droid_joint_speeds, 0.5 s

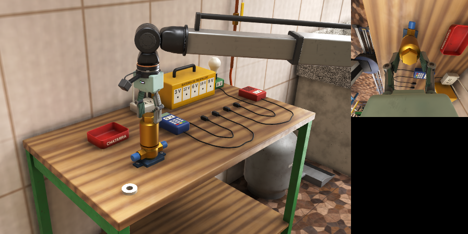R joints -49 94 279 277 0 -94 130, 712 766 154, 0 0 -100, 99 16 0, 51. Torso joints 585. Camera -34 1407 602, 64 -64 -42, -70 -71 2

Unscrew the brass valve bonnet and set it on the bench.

[0.00, 0.00, 0.000, 0.000, 0.00, 0.00, 0.00, 0.88, 0.000]
